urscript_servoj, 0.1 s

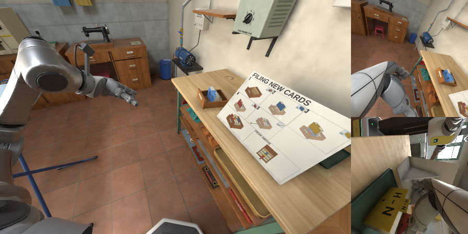R joints 31 81 -21 54 140 -93 -152, 572 -634 879, 70 31 -64, -41 91 0, 104, tips 7 -26 126, 25 128 125, 7 128 126, -11 128 122. L joints 32 63 6 130 -105 92 -74, 498 221 1041, 21 -75 -62, -80 -50 34, 104, tips 9 10 133, 25 -112 135, 6 -113 135, -11 -113 131. Torso joints 610. Base. Camera 136 11 1313, 71 11 -69, 15 -99 0
servoj([0.5363, 1.4119, -0.3751, 0.9505, 2.4470, -1.6216, -2.6450]) # right
rq_move(0) # right
set_thumb([0.007, -0.026, 0.126]) # right
set_index([0.025, 0.128, 0.125]) # right
set_middle([0.007, 0.128, 0.126]) # right
set_ring([-0.011, 0.128, 0.122]) # right
servoj([0.5652, 1.1066, 0.1031, 2.2649, -1.8342, 1.6073, -1.2872]) # left
rq_move(0) # left
set_thumb([0.009, 0.010, 0.133]) # left
set_index([0.025, -0.112, 0.135]) # left
set_middle([0.006, -0.113, 0.135]) # left
set_ring([-0.011, -0.113, 0.131]) # left
set_torso([0.610])
set_base([0.000, 0.000, 0.0000])

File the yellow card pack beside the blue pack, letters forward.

servoj([0.5229, 1.3835, -0.3732, 0.9324, 2.4277, -1.6134, -2.6699]) # right
set_thumb([0.007, -0.018, 0.128]) # right
set_index([0.025, 0.122, 0.129]) # right
set_middle([0.007, 0.122, 0.130]) # right
set_ring([-0.011, 0.123, 0.125]) # right
servoj([0.5643, 1.1064, 0.1034, 2.2653, -1.8346, 1.6068, -1.2874]) # left
set_base([0.000, 0.000, -0.0001])
